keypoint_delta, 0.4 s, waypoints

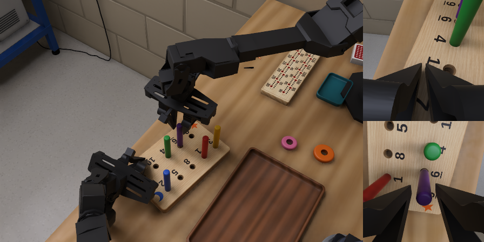R -8 673 474, 1 100 0, -85 1 53, 25. L -93 742 421, 35 64 68, 87 5 -50, 4. Camera 771, -1 81 59, 100 1 0

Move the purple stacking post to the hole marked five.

R500500500481500512517500489 L500500500504500498496500502
